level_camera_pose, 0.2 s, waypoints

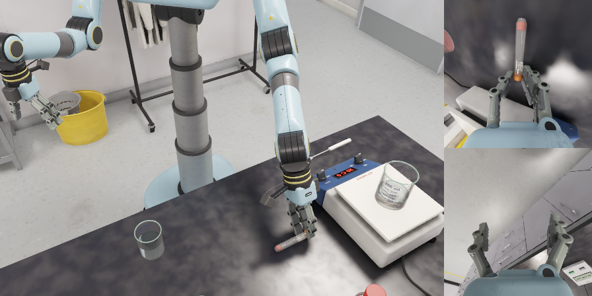R -529 645 828, 0 100 0, 96 0 -29, 104. L 194 787 553, 20 91 -35, -43 40 81, 17. Camera 805, -1 67 74, 100 2 0
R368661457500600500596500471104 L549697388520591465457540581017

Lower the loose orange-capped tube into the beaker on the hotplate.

L549688389523591465461541582010
